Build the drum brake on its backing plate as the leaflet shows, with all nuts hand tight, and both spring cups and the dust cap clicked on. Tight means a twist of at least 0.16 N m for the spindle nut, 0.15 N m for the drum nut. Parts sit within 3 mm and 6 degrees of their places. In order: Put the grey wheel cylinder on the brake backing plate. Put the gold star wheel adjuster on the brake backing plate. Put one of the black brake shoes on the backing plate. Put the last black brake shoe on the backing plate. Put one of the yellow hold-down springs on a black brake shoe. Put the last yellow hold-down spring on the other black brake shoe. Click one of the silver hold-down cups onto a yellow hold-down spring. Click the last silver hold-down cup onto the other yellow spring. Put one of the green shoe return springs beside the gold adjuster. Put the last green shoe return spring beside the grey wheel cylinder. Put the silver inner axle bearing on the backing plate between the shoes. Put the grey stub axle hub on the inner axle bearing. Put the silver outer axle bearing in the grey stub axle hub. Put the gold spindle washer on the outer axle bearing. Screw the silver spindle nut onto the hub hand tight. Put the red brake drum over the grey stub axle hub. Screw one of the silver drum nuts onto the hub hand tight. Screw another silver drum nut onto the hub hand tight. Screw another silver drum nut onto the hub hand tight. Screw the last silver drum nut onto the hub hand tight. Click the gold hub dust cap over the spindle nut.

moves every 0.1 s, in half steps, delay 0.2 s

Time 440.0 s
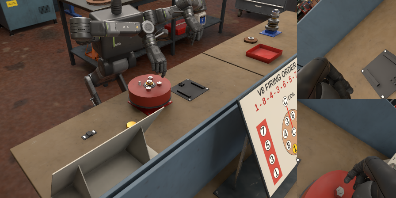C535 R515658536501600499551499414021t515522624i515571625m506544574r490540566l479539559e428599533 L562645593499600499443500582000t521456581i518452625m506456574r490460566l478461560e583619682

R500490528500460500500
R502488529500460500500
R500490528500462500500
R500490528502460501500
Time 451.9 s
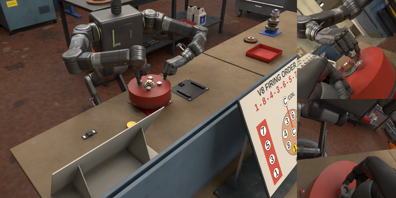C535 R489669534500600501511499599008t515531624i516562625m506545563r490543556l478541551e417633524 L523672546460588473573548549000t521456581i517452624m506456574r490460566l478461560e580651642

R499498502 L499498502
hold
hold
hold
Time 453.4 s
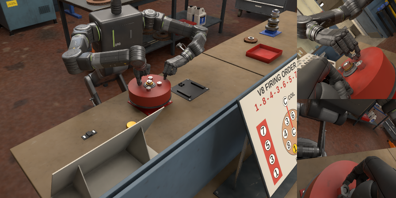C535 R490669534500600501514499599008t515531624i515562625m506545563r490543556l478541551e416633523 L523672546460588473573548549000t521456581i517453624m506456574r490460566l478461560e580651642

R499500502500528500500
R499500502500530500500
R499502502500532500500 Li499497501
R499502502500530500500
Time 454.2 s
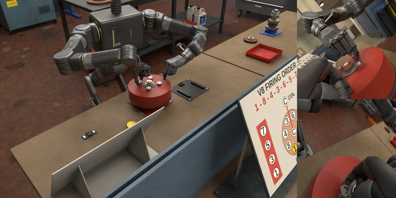C535 R490669534500600501548499588008t515531624i515562625m506545563r490543556l478541551e407634523 L523672546460588473573548549000t521456581i517451625m506456574r490460566l478461560e580651642

R499502502500510500500
Li500501500
hold
hold
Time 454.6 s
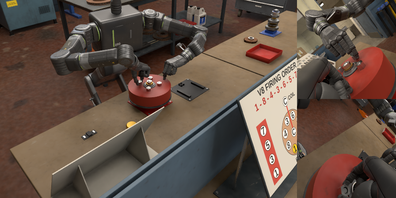C535 R490669534501600501558499581008t515531624i515562625m506545563r490543556l478541551e403634524 L523672546460588473573548549000t521456581i517451625m506456574r490460566l478461560e580651642

R499498502
Rt502511497i501491497
Li500501500
hold
R499498502 Li500502499
hold
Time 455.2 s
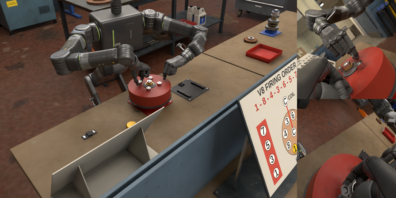C535 R490669534501600501559499581008t515531624i515562625m506545563r490543556l478541551e403634524 L523672546460588473573548549000t521456581i517451625m506456574r490460566l478461560e580651642

hold
Li499499500
Rt501508498i501493498
Rt500502500i500498500 Li500499500
Rt500499500i500501500
Rt500499500i500501500
Rt500498500i500502500
Rt500498500i500502500
Ri500502500
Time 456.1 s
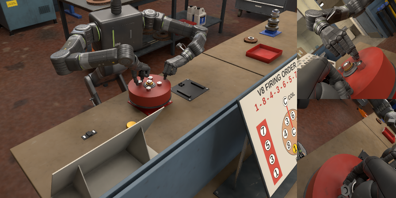C535 R490669534501600501559499581012t515529625i515565625m506545563r490543556l478541551e403634524 L523672546460588473573548549000t521456581i518454624m506456574r490460566l478461560e580651642

Rt500498500m500500502r500499502l500499501 Li499498501
Rm500498507r500498506l501498505
Ri500501500m500499504r500499504l500499504 Li499497501
Rm500498505r500499503l500499503
R499496502m500498504r500499505l500499504 L499502502
R498496499497500501500l501499504 L497506501
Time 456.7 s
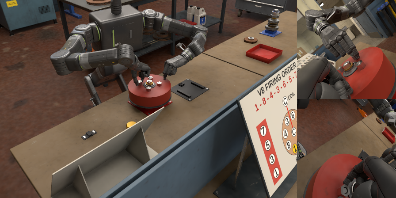C535 R490669534501600501559499581014t515527624i515567625m506544567r490541559l478540554e403634524 L523672546460588473573548549000t521456581i517453624m506456574r490460566l478461560e580651642

R496496494m500500502r500500504 L497510501
R494498489m500501502l501500502 L497512501
R502498479
R507500471
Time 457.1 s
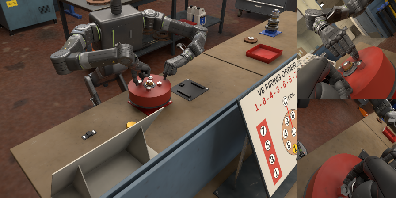C535 R489669534500600500559500581013t514527624i515567625m506542572r490540565l479539559e403634524 L523672546460588473573548549000t521456581i517451625m506456574r490460566l478461560e580652642

R501500466m500501501 Li500501500
R484500470i500496499m500501501
R466498482i500495499 Li500502499
R460498499i500493499
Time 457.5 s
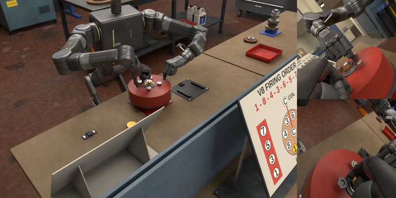C535 R490669529500600500559500581016t514527624i515571626m506543573r490540566l479539560e405634523 L523672546460587472573549548000t521456581i517450625m506456574r490460566l478461560e580652642

R460500520i501491499 Li500502499
R467500541i501492499 Li501505498
R489500545e488496502 Li501506498
R513500538i500504501
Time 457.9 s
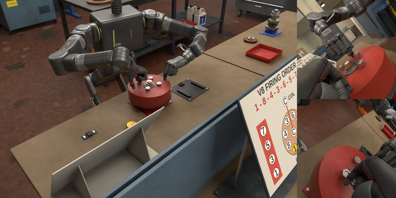C535 R486669526501600500560500580013t514526624i515566625m506543574r490540566l479539560e400634524 L524672545460587472572549549000t521456581i517448626m506456574r490460566l478461560e580652642

R533500515i500504501 L499512502
R540500497i499505501 Li501505499
R534498479i499504501
R521498470i499502500 Li501506498
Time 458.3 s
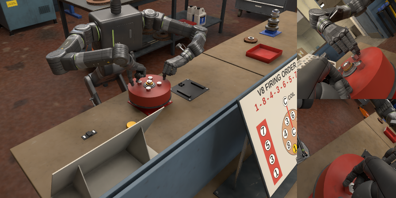C535 R485669534500600500559500581012t515526625i516564625m506544574r490540566l479539560e400634524 L523672546460587472573549548000t521456581i517450625m506456574r490460566l478461560e580652642

R501498466
R484500470
R468500483i500495499
R459498501i501494499 Li501507498
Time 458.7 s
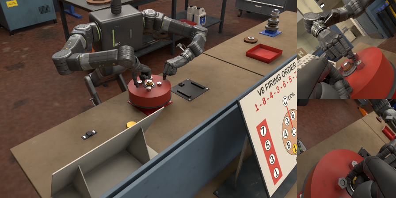C535 R490669530500600500559500581016t515526624i515571626m506544574r490540566l479539560e405634523 L523672546460587472573549548000t521456581i517450625m506456574r490460566l478461560e580652642

R461498523i501492499
R467500541i501493499e468496504 Li501509497
R490500546
R514500536i500504501
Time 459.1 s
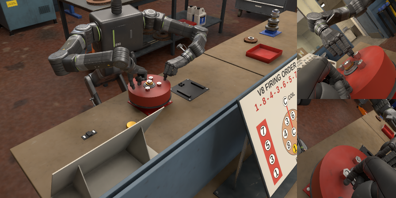C535 R485669527500600500560500580013t514526624i515564625m506543574r490540566l479539560e399635524 L524672545460587472572549549000t521456581i517450625m506456574r490460566l478461560e580652642

R532500517i500504501 Li501507498
R540500497
R536498480i499504501
R523498468i499501500
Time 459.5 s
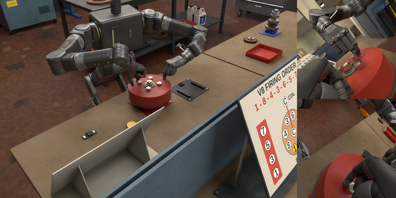C535 R485669534500600500559500581013t515526625i516564625m506544574r490540566l479539560e400634524 L523672546460587472573549548000t521456581i517452625m506456574r490460566l478461560e580652642

R501500466 Li501508497
R484500470i499496499
R468500483i500494499
R460498499i501492499
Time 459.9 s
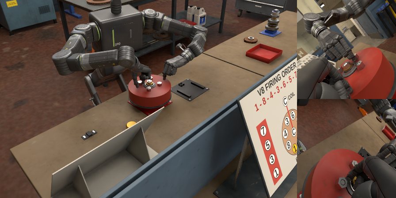C535 R490669529500600500559500581017t515526624i515572626m506544574r490540566l479539560e405634524 L523672546460587472573549548000t521456581i517451625m506456574r490460566l478461560e580652642

R459500522i501490498e462496504
R467500541
R491498544 Li501509497
R516498535i500503501
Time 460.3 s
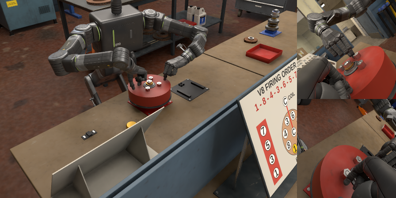C535 R484670527501600500559500580013t514526624i515564625m506543574r490540566l479539560e399635524 L523672545460587472572549548000t521456581i517451625m506456574r490460566l478461560e580652642

R533500515i500503501
R538500502i500504501
R530498501i499503501 Li501506498
R520498504i499502501
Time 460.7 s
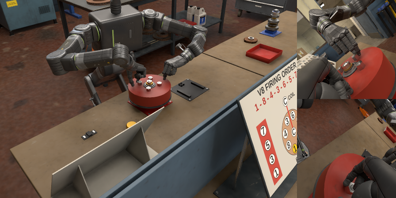C535 R485670534500600500559500581013t515526625i516565625m506544574r490540566l479539560e400635524 L522672546460587472573549548000t521456581i517453624m506456574r490460566l478461560e580652642

R509498506i499500500
hold
Ri500499500 Li501506498
Ri500499500
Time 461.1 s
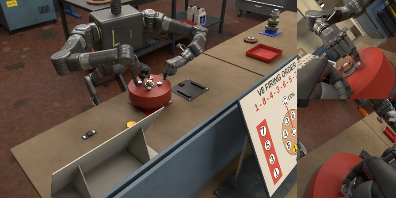C535 R490670534500600500559500581015t515526624i515568626m506544574r490540566l479539560e404635524 L523672545460587472573549548000t521456581i517453624m506456574r490460566l478461560e580652642

hold
Li501505498
R500494500
R497494497 Li500504498
R494494493 Li501505498
R498498484
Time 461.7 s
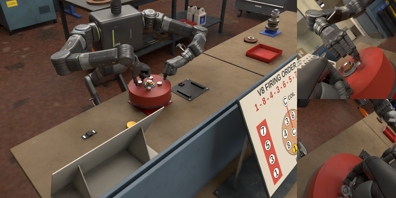C535 R490669534500600500559500581014t515526624i515568626m506543574r490540566l479539560e404634524 L523672545460587472573549548000t521456581i517453624m506456574r490460566l478461560e580652642

R508500475
R506500468i500497499
R494500467e500494500
R475498477499502502500i501494499 Li500505498
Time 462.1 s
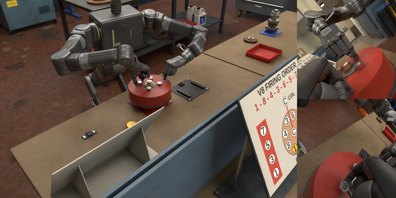C535 R490669531500600500559500581016t515526624i515571626m506544574r490540566l479539560e404635523 L523672546460587472573549548000t521456581i518453624m506456574r490460566l478461560e580652642

R461498491i501493499
R459500512
R466500532i501494499 Li500504498
R486498542
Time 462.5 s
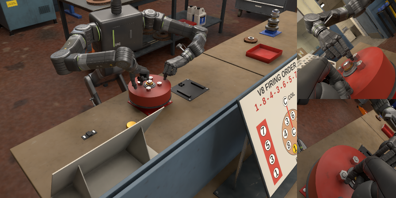C535 R488669526500600500560500580016t515526624i514571626m506544574r490540566l479539560e402634524 L523672545460587472573549548000t521456581i517453624m506456574r490460566l478461560e580652642

R506498539i500502500
R525500523i500503500 Li500504498
R536500506i500504501
R538500487i499505501
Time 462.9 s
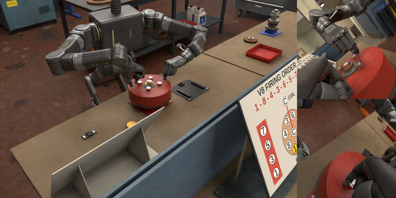C535 R483669532500600499559501580012t514526625i516563625m506543574r490540566l479539560e398634524 L523672545460587472573549548000t521456581i517454624m506456574r490460566l478461560e580652642

R533498472i498505501 Li500503498
R514498465i498501500e518494499 Li500503498
R494498465i499498500e500494500 Li500502499
R475498475i500496500e482496501 Li500501499
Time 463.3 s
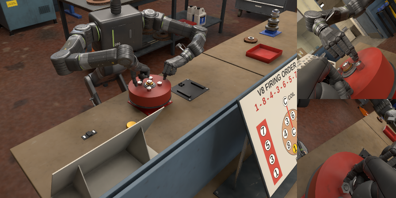C535 R489669532499600500559500581016t515526625i515571626m506544574r490540566l479539560e405635524 L522672546460587472573549548000t521456581i517454624m506456574r490460566l478461560e580652642

R463500490500500500500i501493499e469500503 Li500501499
R462494498i501491499 Li500500499
R470488499i501490498 Li500500499
R491480512i501494499 Li499500499
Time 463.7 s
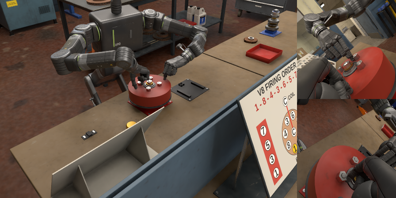C535 R488669526500600500560500580017t514526624i514574626m506544574r490540566l479539560e403634524 L523672545460587472573549548000t521456581i517452624m506456574r490460566l478461560e580652642

R514476525i500499500 Li499499500
R528482537i500502501 Li499498500
R533494541i500503501 Li499498500
R525502534i500502500 Li499497500
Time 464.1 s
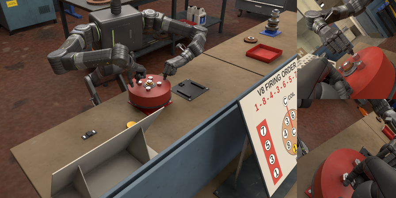C535 R485666528500600500559500581013t514526625i515564625m506543574r490540566l479539560e401633524 L523672546460587472573548548000t521456581i517452624m506456574r490460566l478461560e580652642

hold
Li499497500
hold
Li499497500
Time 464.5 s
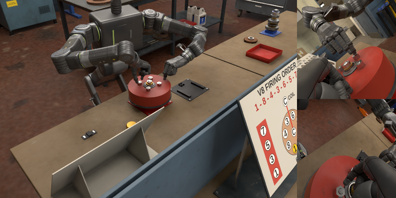C535 R490666534499600500559501581014t515526625i515567625m506544574r490540566l479539560e404633523 L523672546460587472573549548000t521456581i517451625m506456574r490460566l478461560e580652642

Li499497500
Li499496500
hold
R500500500
Li499496500
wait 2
R497502501500510500500
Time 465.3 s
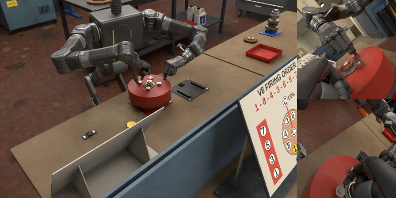C535 R490666534499600500559500581014t515526625i515567625m506544574r490540566l479539560e404633523 L523672546460587472573549548000t521456581i517450625m506456574r490460566l478461560e580652642

R497508503501518498500
R495518502499516497500 Li499496500
R497522501498510499500
R499516502e496500500
R499506502
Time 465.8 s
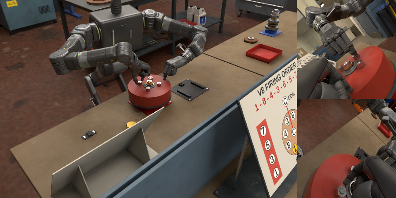C535 R489668534500600500566500575014t515526625i515567625m506544574r490540566l479539560e401634524 L523672546460587472573549548000t521456581i517450625m506456574r490460566l478461560e580652642

hold
hold
Rt500506500i500495500
hold
Rt500506500i500495500
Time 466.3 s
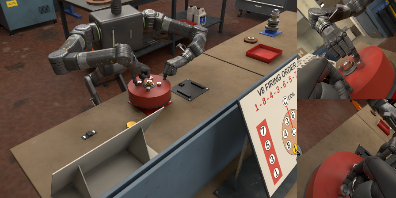C535 R489670534500600499567500574014t515526625i515567625m506544574r490540566l479539560e401634524 L523672546460587472573549548000t521456581i517449625m506456574r490460566l478461560e580652642

Rt501501500i500499500
Rt502514495i502486495m500500499r500500499l500501499
Rt503527489i505474489m500500497r500500497l500500497 Li499497500
Rt504536483i507466483l501500497
Rm500500497r500500497l501500497
Rm500500497r500500497l501501497
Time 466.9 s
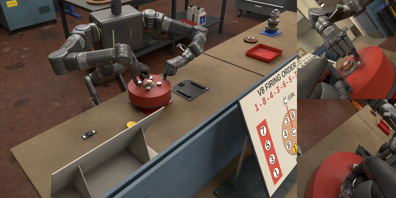C535 R489670534500600499567500574006t515532624i515562625m506544573r490540565l479539558e401634524 L523672546460587472573549548000t521456581i517449625m506456574r490460566l478461560e580652642

Rm500500497
R499498502500522500500m500500497r500500497l500500498
R499498502500558500500m500500497l500500498
R500498500500588500500m500500497r500501497l500500498
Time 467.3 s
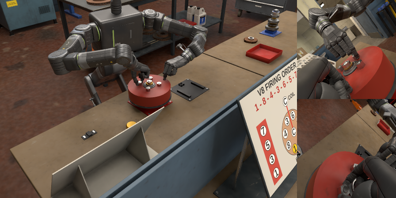C535 R489670534500600499567500574005t515532624i515562625m507544569r490540561l479540555e401634524 L523672546460587472573549548000t521456581i517449625m506456574r490460566l478461560e580652642

R500498500501600498500e443472514
R500498500501600498500m500500497r500501498l500501499
R499498502501600498500
R499498502500596500500
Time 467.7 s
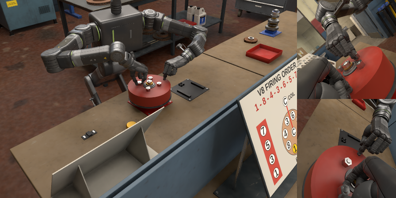C535 R489670534499600500595501532005t514532624i515562625m507544566r490541558l479540552e391631526 L523672546460587472573549548000t521456581i517450625m506456574r490460566l478461560e580652642

R499496502500596500500t506534484m500501499r499501499l500501499
R500496500498590499500
R500496500498570499500 Li499497500
R500496500500554500500e539484494 Li499497500
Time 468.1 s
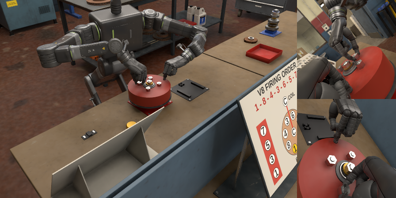C535 R489670534500600500594500467005t513533624i515562625m507544563r490541557l478541552e389626526 L523672546460587472573549548000t521456581i517449625m506456574r490460566l478461560e580652642

R500496500500544500500 Li499497500
R500496500500540500500 Li499497500
R500496500500540500500
R497496501500540500500
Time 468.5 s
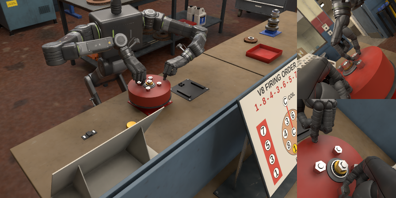C535 R489670534500600500573500431006t512533624i515562625m507545563r490542556l478542551e396623525 L523672546460587472573549548000t521456581i517449625m506456574r490460566l478461560e580652642

R497496501500540500500
R497496501499540502500t510534484r500501499e539482498
R498496499499540502500 Li499498500
R498496499499542502500
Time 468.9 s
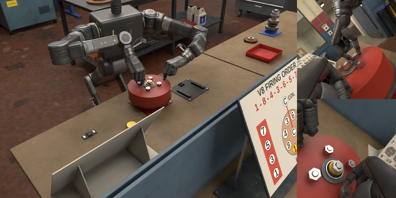C535 R490670534501600500551500414006t511533624i516562625m507545563r490542556l478542551e403622524 L523672546460587472573549548000t521456581i517449625m506456574r490460566l478461560e580652642

R497496501500542500500
R496496500500536500500t514535484
R496496500500528500500e527490502
R496496500499520502500
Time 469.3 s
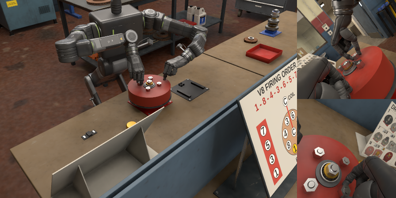C535 R490670534500600500526500403005t508533623i516561625m507545563r490543556l478542551e412620524 L523672546460587472573549548000t521456581i517449625m506456574r490460566l478461560e580652642

R496496500499516502500t517535483e517480505
R496496500500514500500
R496496500500514500500e513484505 Li500499500
R494496500502514501500t519536483i505469484
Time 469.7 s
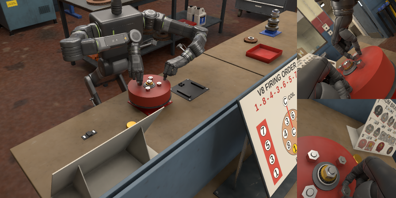C535 R490670534500600499511499401005t507533623i517560625m507545563r490543556l478542551e416618525 L524672545460587472573549549000t521456581i517449625m506456574r490460566l478461560e580652642

R494496500502514501500e509486504
R496496500500516500500 Li500500499
R496496500499516502500t521536482e517480507
R496496500500514500500
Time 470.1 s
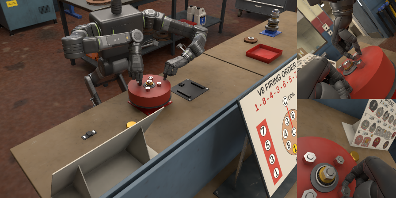C535 R490670534501600500502500400005t507532623i518560625m507545563r490543556l478542551e418616526 L524672545460587472573549548000t521456581i517449625m506456574r490460566l478461560e580652642

R497498501500496500500e498504499 L497498501500500500500
Re495514496
Rt523537481
hold
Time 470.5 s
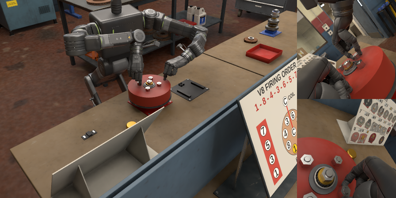C535 R490670534501600499496499400005t507532623i518560625m507545563r490543556l478542551e420614526 L524672545460587472573549548000t521456581i517449625m506456574r490460566l478461560e580652642

Li499498500
Rt514524492i502481492
Rt503504499i500497499
Rt500499500i499501500 Li499497500
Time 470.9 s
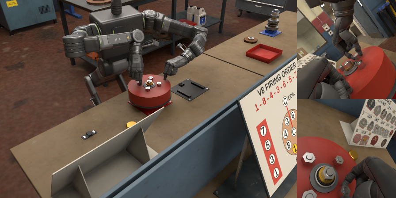C535 R490670535500600499500499400005t508532624i518560625m507545563r490543556l478542551e419615526 L524672545460587472573549549000t521456581i517450625m506456574r490460566l478461560e580652642

Rt500498500i499501500 Li499497500
Rt501499500i499502500
Rt501498500i500502500 Li499497500
Rt503494500i499506500m500499503r500499502l500499502
Rt506495500i498506500m500499506r500499503l500499503 Li499497500
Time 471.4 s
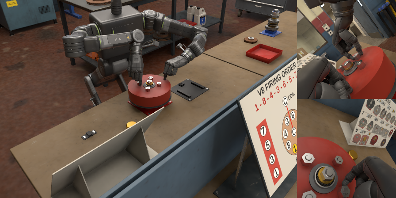C535 R490670534500600499499499400010t507529624i518563625m507545563r490543556l478542551e419615526 L523672545460587472573549549000t521456581i517450625m506456574r490460566l478461560e580652642

Rt506498500i498504500r500498507l501497504 Li499497500
Rt504501501i498500500m499500506r500500505l501499505 Li499496500
R497496501m499500506r500500503
R497488501t501501500m500500502r500500502l500500503e499486504
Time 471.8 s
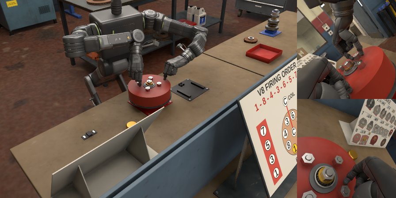C535 R490670534500600499499499400017t513524624i516569625m507544568r490541559l478540554e419615526 L523672545460587472573549549000t521456581i517450625m506456574r490460566l478461560e580652642

R497478501t501501500i500499500m500500502r500500502e496470505
R500470500m500500502r500500502l500500502e496460511
R499472502r500500502e496462511
R499482502e499476508
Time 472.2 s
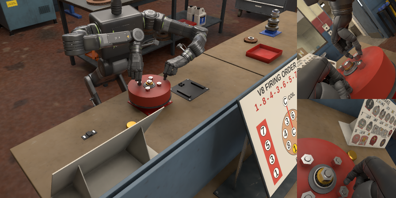C535 R490668534500600499499499400015t514526624i515568626m506544572r490541564l478539558e419612527 L524672545460587472573549549000t521456581i517450625m506456574r490460566l478461560e580652642

R497492501r500499501
Rl501500500
hold
hold
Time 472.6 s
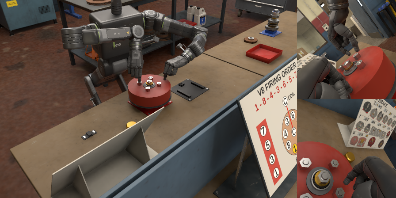C535 R490665534500600499499499400014t515526625i515568626m506543574r490541566l478539559e418607528 L524672545460587472572549549000t521456581i517450625m506456574r490460566l478461560e580652642

L499500504500496500500
L497500507498490499500
L494500510498484499500i499496500
L490500513500482500500
L490500513499486502500
